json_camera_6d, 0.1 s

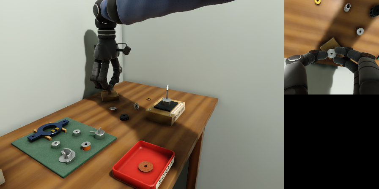R -122 -27 732, -2 93 37, -39 34 -86, 16, tips 0 -22 158, 15 17 160, -15 16 160. Base. Camera 289, 1 -93 -37
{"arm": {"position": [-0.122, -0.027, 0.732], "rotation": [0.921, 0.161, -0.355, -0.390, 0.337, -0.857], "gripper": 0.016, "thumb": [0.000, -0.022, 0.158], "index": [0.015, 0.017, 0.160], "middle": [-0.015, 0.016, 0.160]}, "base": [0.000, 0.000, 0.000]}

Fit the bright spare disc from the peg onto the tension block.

{"arm": {"position": [-0.115, -0.049, 0.718], "rotation": [0.924, 0.157, -0.348, -0.381, 0.337, -0.861], "gripper": 0.001, "thumb": [0.000, -0.020, 0.157], "index": [0.015, 0.015, 0.159], "middle": [-0.015, 0.014, 0.159]}, "base": [0.000, 0.000, 0.000]}
